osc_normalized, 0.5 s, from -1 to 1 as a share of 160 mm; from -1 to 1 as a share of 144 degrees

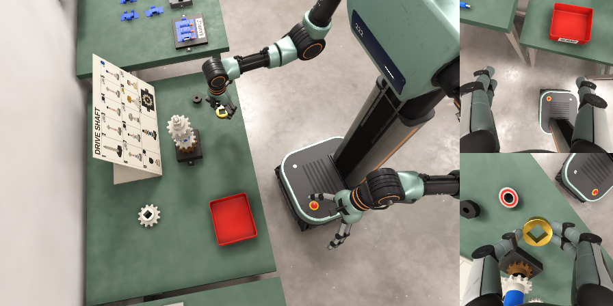R 469 -250 93, 0 0 -100, -62 79 0, 42, tips 0 -30 146, 12 29 147, -12 30 146. L 330 280 203, 50 0 -87, 0 -100 0, 126, tips 0 75 145, 12 -74 147, -12 -74 147. Base. Camera 584 381 1155, -7 -39 -92, -94 34 -7

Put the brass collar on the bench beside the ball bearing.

[-0.074, -0.022, -0.384, 0.000, 0.000, 0.000, 0.56, 0.000, 0.000, 0.000, 0.000, 0.000, 0.000, 0.000, 0.000, 0.000, 0.000, 0.000, 0.000, 0.000, 0.000, 0.000, -1.00, 0.000, 0.000, 0.000, 0.000, 0.000, 0.000, 0.000, 0.000, 0.000, 0.000, 0.000, 0.000]
